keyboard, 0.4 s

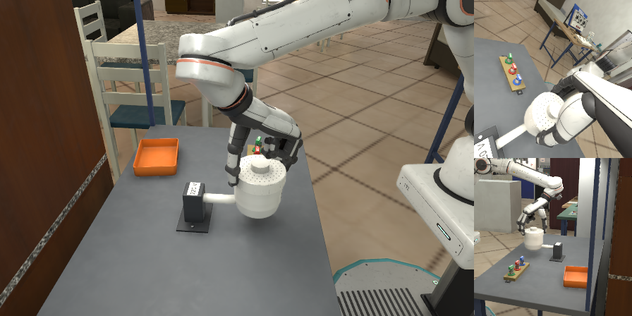R 61 409 582, 1 100 -1, 85 0 53, 106, tips 22 2 177, 34 128 179, 9 129 178, -14 60 80, -31 59 72. Base. Camera 563, 1 55 84, 100 -3 0

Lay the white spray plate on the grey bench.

> r2 s2 q42 x14
